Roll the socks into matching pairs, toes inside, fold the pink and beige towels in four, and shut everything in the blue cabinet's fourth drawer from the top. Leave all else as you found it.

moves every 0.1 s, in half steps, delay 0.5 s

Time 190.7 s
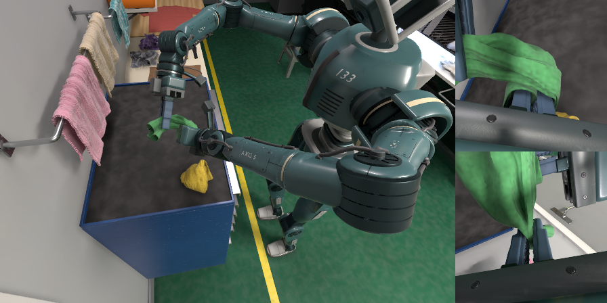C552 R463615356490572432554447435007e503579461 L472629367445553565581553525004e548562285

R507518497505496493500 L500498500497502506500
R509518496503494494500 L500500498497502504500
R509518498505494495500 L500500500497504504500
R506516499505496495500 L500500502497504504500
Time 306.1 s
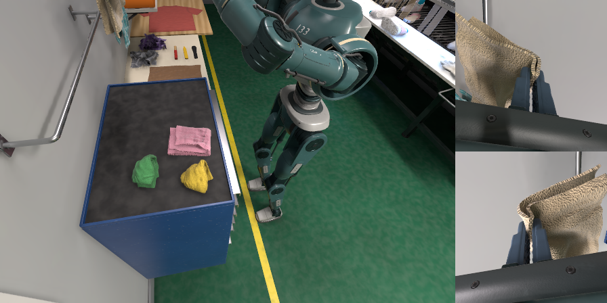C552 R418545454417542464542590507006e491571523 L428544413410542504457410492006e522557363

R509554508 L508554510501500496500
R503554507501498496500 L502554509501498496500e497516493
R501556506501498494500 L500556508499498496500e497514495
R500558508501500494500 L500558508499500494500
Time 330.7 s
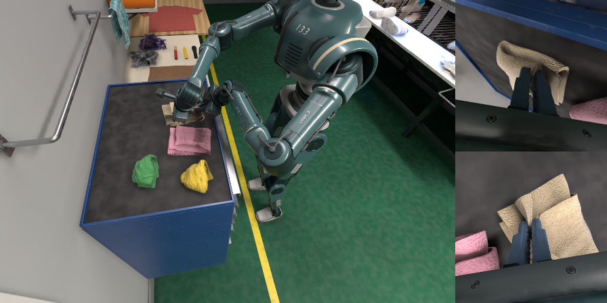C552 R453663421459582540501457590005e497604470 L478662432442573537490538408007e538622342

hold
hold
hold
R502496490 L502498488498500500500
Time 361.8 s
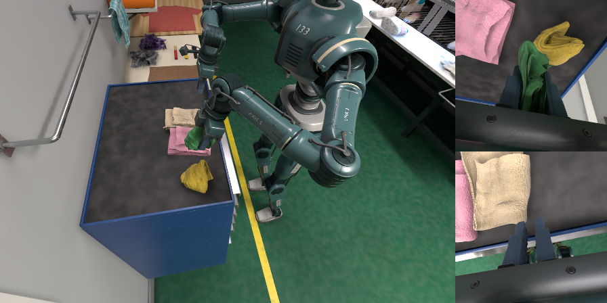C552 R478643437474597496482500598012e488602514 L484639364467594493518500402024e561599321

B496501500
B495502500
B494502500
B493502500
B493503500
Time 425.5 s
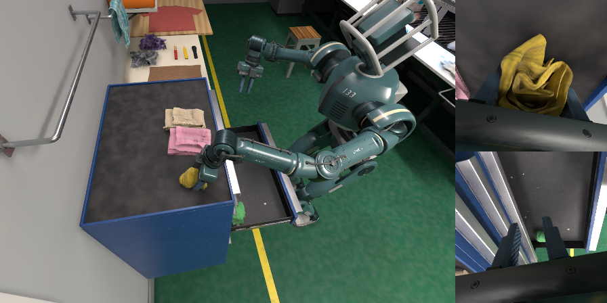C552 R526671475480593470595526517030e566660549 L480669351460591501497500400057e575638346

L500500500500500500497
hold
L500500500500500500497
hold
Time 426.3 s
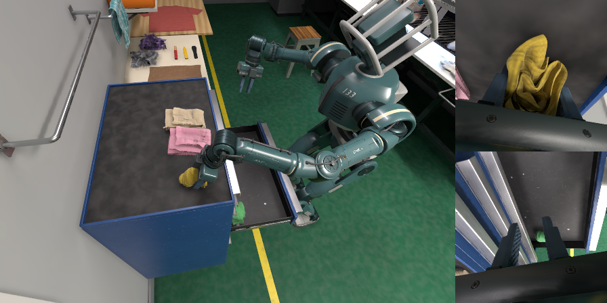C552 R526671475480593470595526517030e566660549 L480669351460591501497500400045e575638346

L500500500500500500497
hold
L500500500500500500497
hold
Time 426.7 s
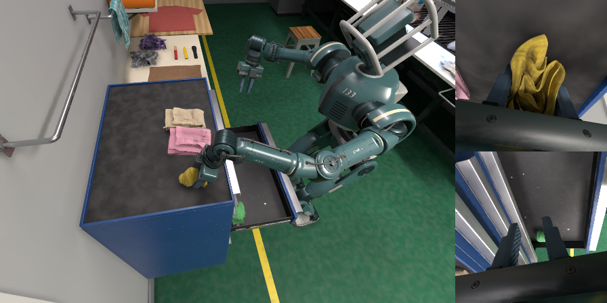C552 R526671475480593470595526517030e566660549 L480669351460591501497500400039e575638346

L500500500500500500497
hold
L500500500500500500497
hold
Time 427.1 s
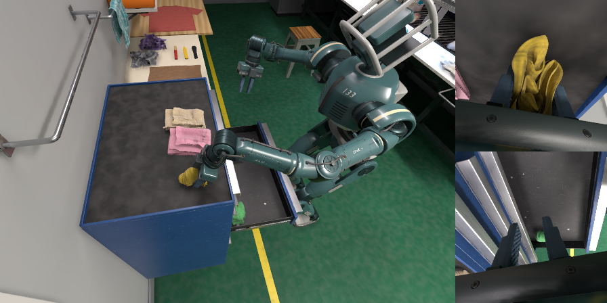C552 R526671475480593470595526517030e566660549 L480669351460591501497500400034e575638346

L500502500500500500497
hold
L500500500500500500497
hold
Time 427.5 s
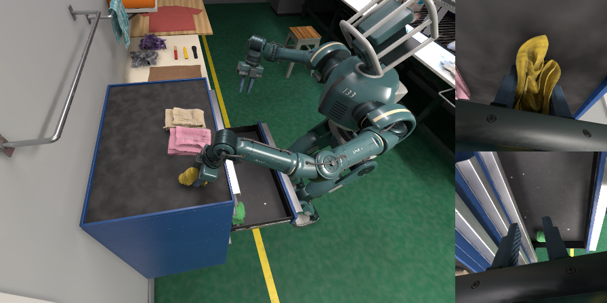C552 R526671475480593470595526517030e566660549 L480669351460591501497500400031e575638346

L500500498500500500497
hold
hold
hold
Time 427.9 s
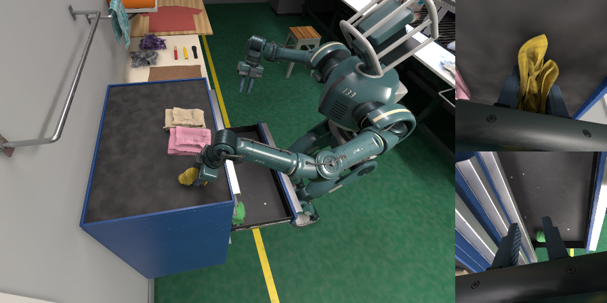C552 R526671475480593470595526517030e566660549 L480669351459591502497500400024e575638346

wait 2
L502484500
L504468501
L506460503
L509460504
L520454504
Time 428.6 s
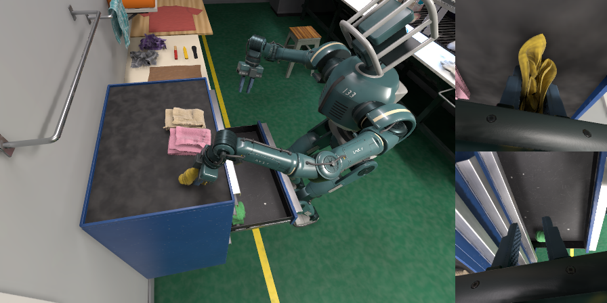C552 R526671475480593470595526517030e566660549 L480669350459591502497501400022e575638346

L532452504
L546452507
L557456511
L561472510500500498500
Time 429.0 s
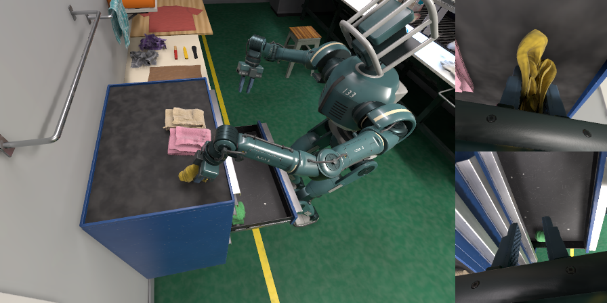C552 R526671475480593470595526517030e566660549 L481664351460591501498500400022e575635346

L563488510499500496500
L565498511499498494500e536506460
L567504513501496494500
L571506514501496494500
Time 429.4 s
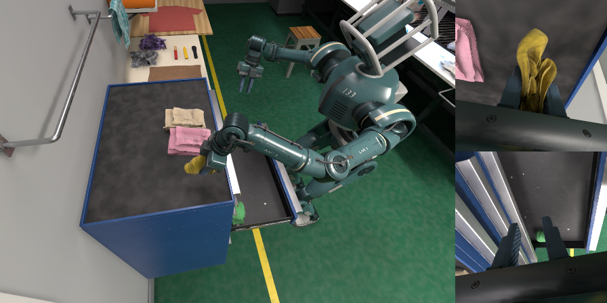C552 R526671475480593470595526517030e566660549 L487653352459591501498500400022e579632341

L575508514500496492500
L580510516500496492500
L582514516500498492500e543500466
L586518517500498492500e550494463
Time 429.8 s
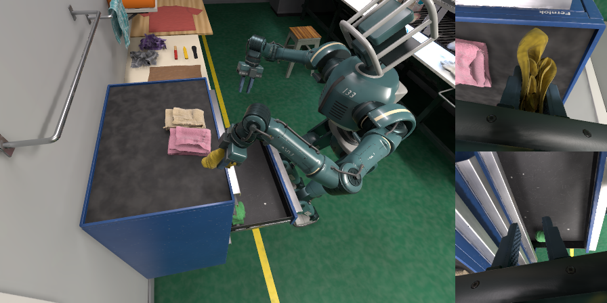C552 R526671475480593470595526517030e566660549 L499649354460592501498500400022e586634332

L583520514502496492500e545498470
L553514510e528506481
hold
hold
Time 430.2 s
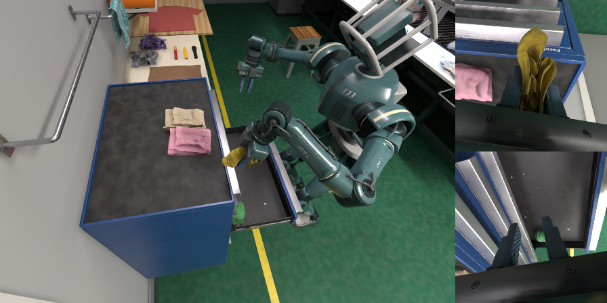C552 R526671475480593470595526517030e566660549 L517651357465594499502500400022e593637325

hold
L500502500
hold
L510516500498498498500
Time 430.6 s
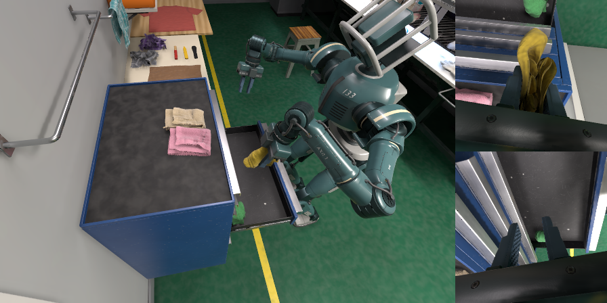C552 R526671475480593470595525517030e566660549 L533654360468595499504500400022e602636318

L526542501498496498500
L537562499499494496500
L537568499499494496500
L533570500499494496500
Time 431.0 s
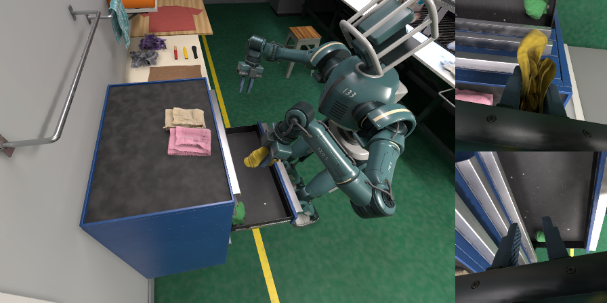C552 R526671475480593470595526517030e566660549 L533654360469595499504500400022e602637319

L529572499499494496500
L523576498497494495500
L516578499497494495500
L513582498496496497500
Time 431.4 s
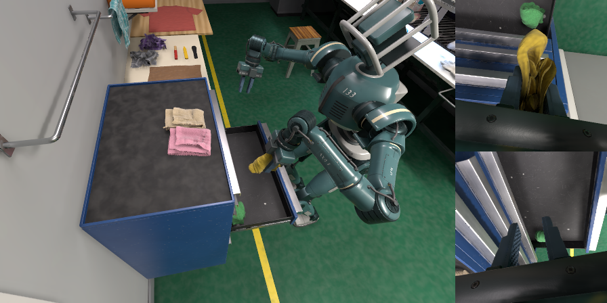C552 R526671475480593470595526517030e566660549 L539664360471596497507499400022e606640316

L511588498496496497500e515524497
L508592500e513522498
L506594499496496499500
L509596498496496499500
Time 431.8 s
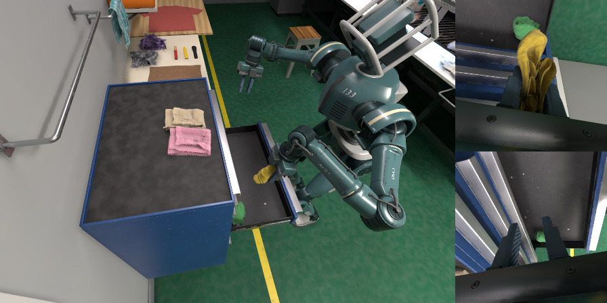C552 R526671475480593470595526517030e566660549 L545680360474596494511497401022e612646314

L507594497496498499500
L506592499496498499497
L504590499496496499496
L502584498496496499508
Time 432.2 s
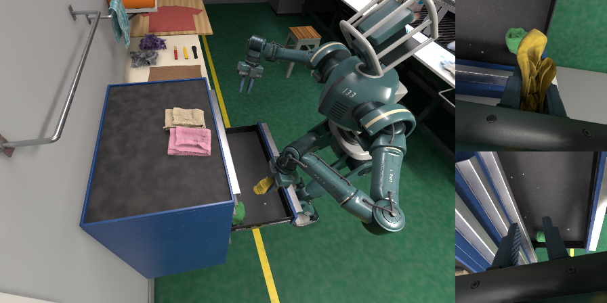C552 R526671475480593470595526517030e566660549 L547697360476597492513495401022e615651313

L502580498496496499508
L502572498498498500508
L500564498498498500500e494520511
L498560500e492518511
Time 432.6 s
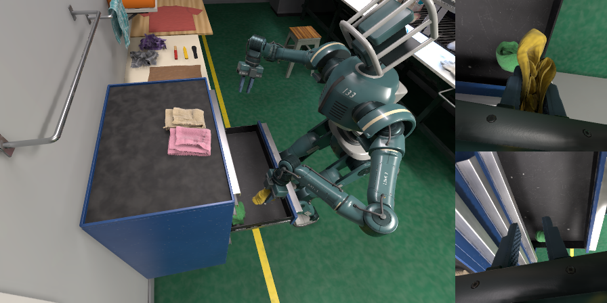C552 R526671475480593470595526517030e566660549 L549721360477597488516492402020e616659314

L498558500e494520511
L500554500
L500550500
L500546500
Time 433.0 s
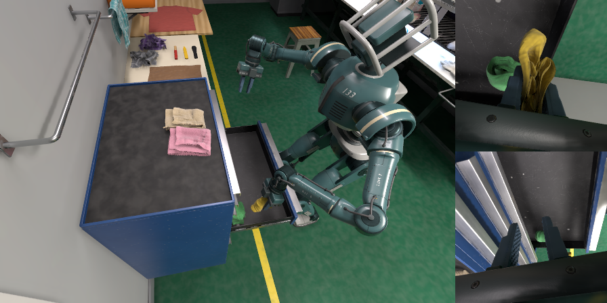C552 R526671475480593470595526517030e566660549 L550738359478597486518489402021e615666317

L498540500
L498536500
L500528502
L500524502
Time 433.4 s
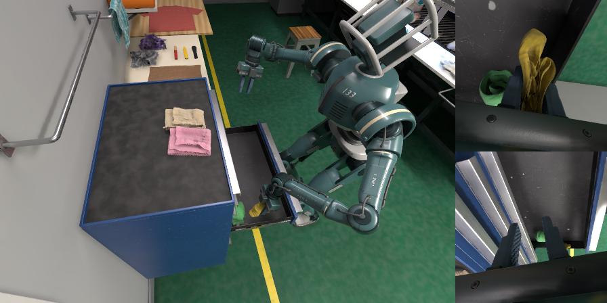C552 R526671475480593470595526517030e566660549 L550750360478596485518489402021e614670320

L497520504
L497516507
L498512510
L499508506
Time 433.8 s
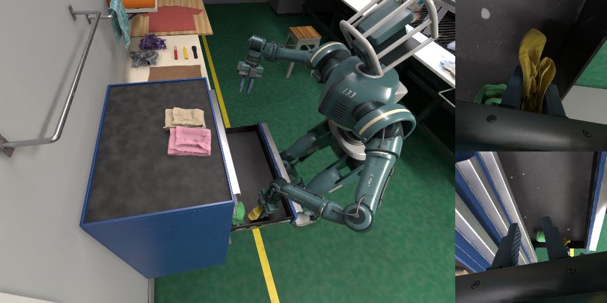C552 R526671475480593470595526517030e566660549 L549759360478596485518489402021e613675322

hold
hold
hold
L500502502
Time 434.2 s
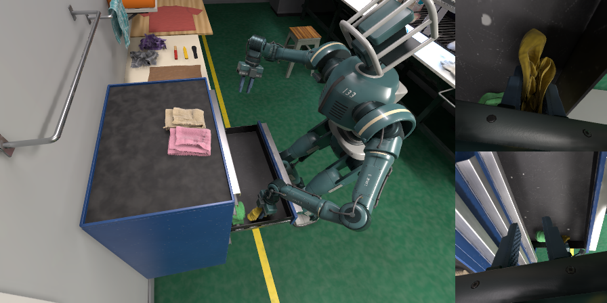C552 R526671475480593470595526517030e566660549 L549763361478596485518489402021e612677324

L500504502
L500506502
L500508500
L500508500
L500506502
L500506502
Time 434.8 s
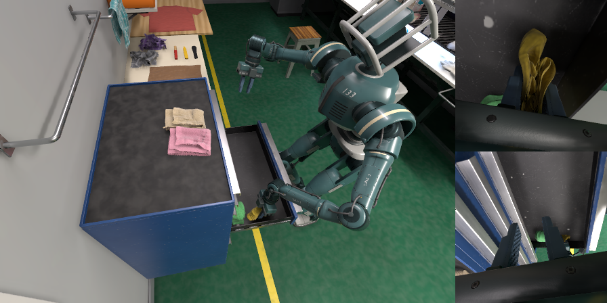C552 R526671475480593470595526517030e566660549 L549764362478596485518489402021e612678325

L500500500
hold
hold
hold
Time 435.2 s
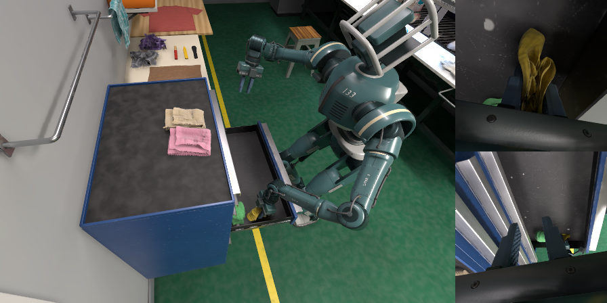C552 R526671475480593470595526517030e566660549 L549766362478596485518489402021e612679325

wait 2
L500498502500500500511
L499496504502500500518
L499496506
L498498508502500500514
L498498508502500500500
L498498508502500500508
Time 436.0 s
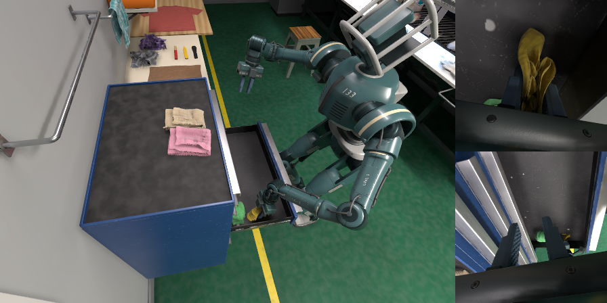C552 R526671475480593470595526517030e566660549 L549766362478596485518489402021e611679326

L498500508502500500500
L498500508502500500507
L499500506502500500500
L498500508502500500507
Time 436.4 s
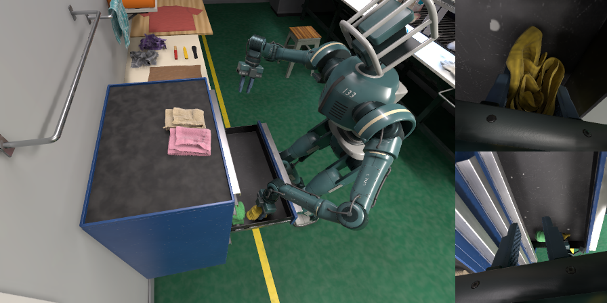C552 R526671475480593470595526517030e566660549 L549765363478597487518490402046e611679326

L498500508502500500500
L498500508502500500507
L498500508502500500500
L498500508502500500507
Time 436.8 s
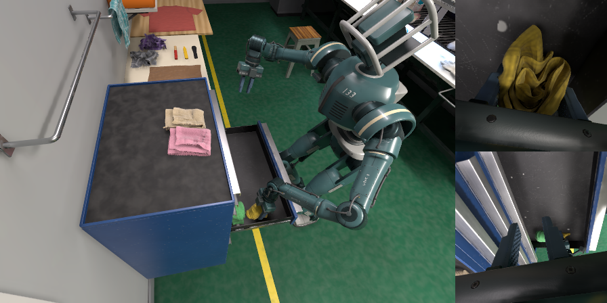C552 R526671475480593470595526517030e566660549 L548765365478597488518492402058e611679326

L498502508502500500500
L498502508502500500508
L499500506502500500500
L499500506502500500507
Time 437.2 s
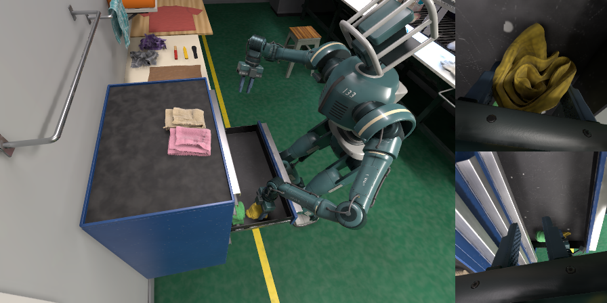C552 R526671475480593470595526517030e566660549 L548765366477597489518493402074e611680326

L499500506502500500500
L499500506
L499500504
hold
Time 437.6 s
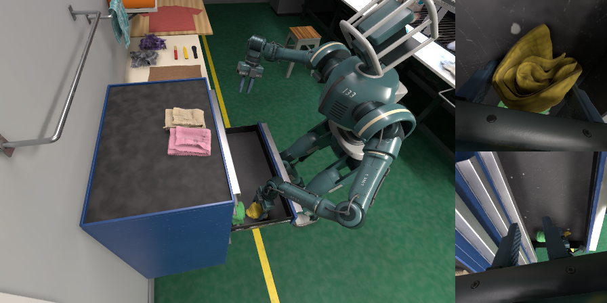C552 R526671475480593470595526517030e566660549 L548765368477597491518495402089e610680327

hold
R498498498500500500520 L503496494502500500509
R497496495 L506492489
R494490489502500500500 L506482491
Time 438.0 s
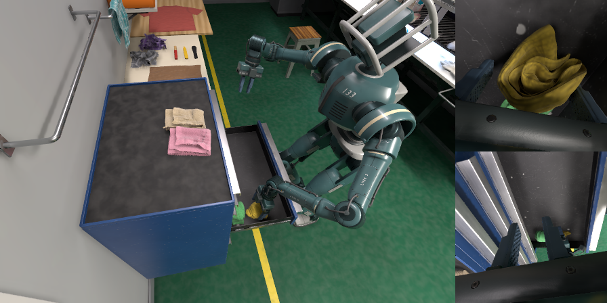C552 R526671475480593470595526517030e566660549 L547765370477597492518496402096e610680327

R489486482e479484482 L507472497
R485480473504502501500e473470481 L507460497
R480472466e467464471 L506450499
R477468459504502501500e464458465 L506440501
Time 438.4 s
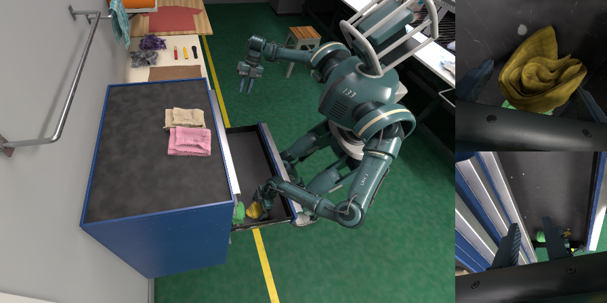C552 R526671475480593470595526517032e566660548 L548765369477597492518497402101e611680327

R474470454e465452461 L506436501498502498497
R474472454502500502500e469462459 L505436497498506498500
R474476456502500502500e470472453 L501438496500514500497
R472478454502502500500e474468456 L495438493498524500500
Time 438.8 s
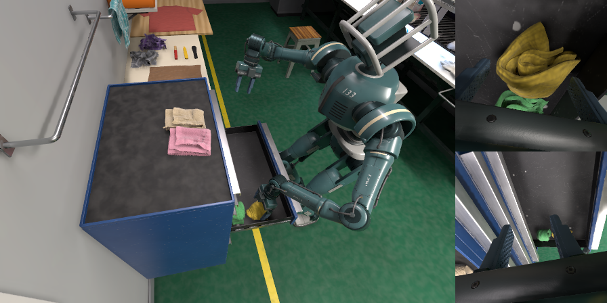C552 R524668471480594472595525517050e562656545 L549759368477597493518497402105e613677324

R469478451502502500500e475462452 L492438488498530500497
R467478449502502500500e475468448 L491436484498532498500
R466480446 L490434480498532498497
R464480446502502502500 L486432479498534500500
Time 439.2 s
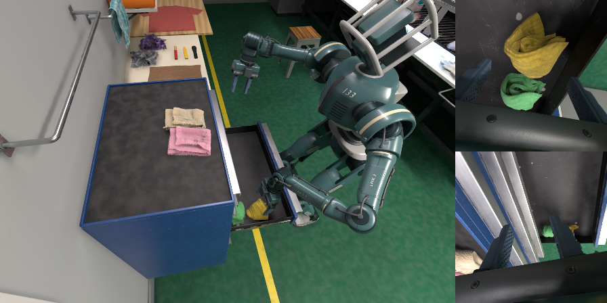C552 R518662461479594474595526517050e554647536 L550745368477597493516496401102e614671320

R463480448502504502500 L484434479496534499497
R465484450 L482434478496532497500
R466488455500502500500 L481434480498532498497e500464492
R467490459 L485434483498532500500
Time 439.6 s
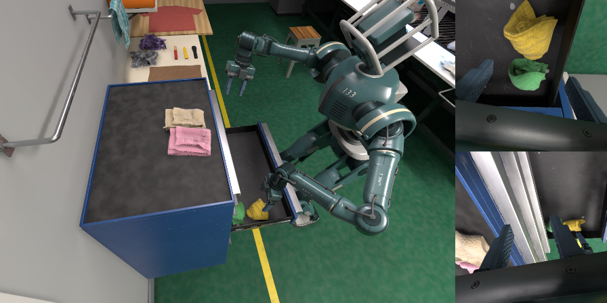C552 R512657451479595477595525517050e548640526 L549731365476597496495495400097e615664316

R468494463502502502500 L487434485498534500497
R471498470502502500500 L486438489496534501500
R472500474 L485438491495532503497
R474502477 L487438493493532505500
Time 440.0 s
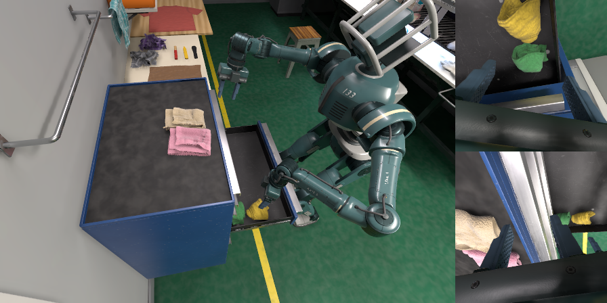C552 R504653439478595478596526515050e544636512 L545716360477597500470493405091e617657314

R474502477500500498500 L487440493493532505497
R476502477500502498500 L487442493493532505500
R476504477 L487442493495532503497
R478508479500500500500 L487440495495532503500
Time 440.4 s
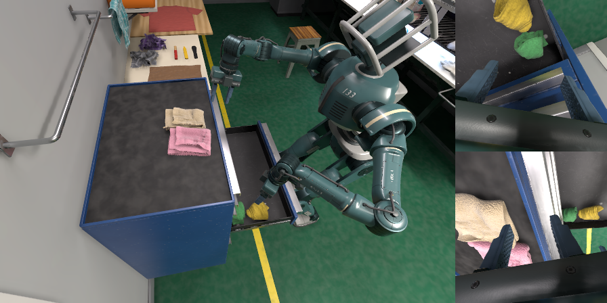C552 R497651431478595480596525514050e543632501 L542702357477597504448491415085e616651312

R477508481500500498500 L487440495493532505497
R477508483500502498500 L487442495493532505500
R479510484 L489444496495532505497
R480514486502500498500 L489444496495532505500e487474504
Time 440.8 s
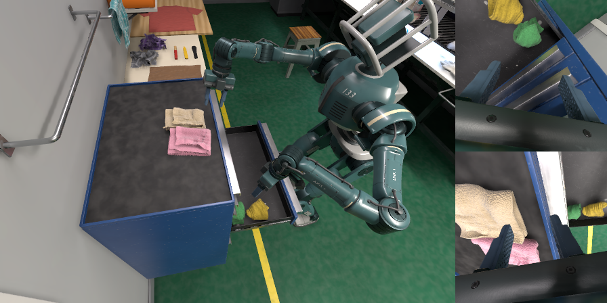C552 R491652426479596480596524513050e544630492 L539689355475597505429485431079e615647312

R482516488 L488442498493532505497
R483516491500502498500 L488444498493532505500
R483518495 L490448498495530505497
R489510496 L494470499498518502500
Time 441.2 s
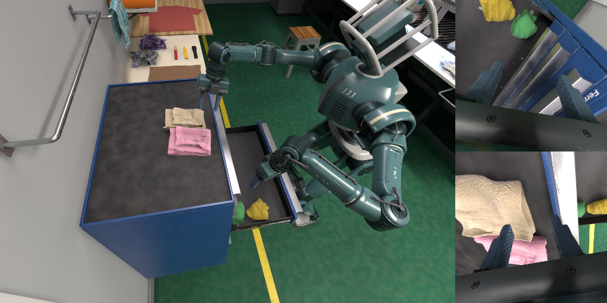C552 R486653421480596481597523513050e545628484 L536676354474596507415480451073e612643313

L498490500498506500497
R500500500
L500500500500498500497
hold
